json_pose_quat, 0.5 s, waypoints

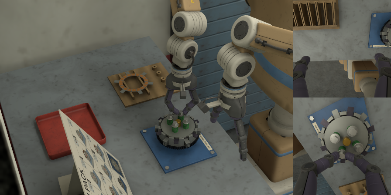R 347 -96 124, 0 0 -100, 90 -43 0, 9, tips 0 -13 146, 0 13 147. L 347 171 249, 0 0 -100, 0 -100 0, 126, tips 0 75 146, 0 -74 147. Base. Camera 862 920 1128, -28 -71 -64, -92 39 -3
{"right": {"position": [0.347, -0.096, 0.124], "rotation": [0.000, -0.844, -0.536, 0.002], "gripper": 0.009, "thumb": [0.000, -0.013, 0.146], "index": [0.000, 0.013, 0.147]}, "left": {"position": [0.347, 0.171, 0.249], "rotation": [0.000, -1.000, 0.000, 0.001], "gripper": 0.126, "thumb": [0.000, 0.075, 0.146], "index": [0.000, -0.074, 0.147]}, "base": [0.000, 0.000, 0.000]}

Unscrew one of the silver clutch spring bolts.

{"right": {"position": [0.347, -0.095, 0.123], "rotation": [0.000, -0.837, -0.548, 0.002], "gripper": 0.018, "thumb": [0.000, -0.018, 0.146], "index": [0.000, 0.017, 0.147]}, "left": {"rotation": [0.001, -1.000, 0.000, 0.000]}}
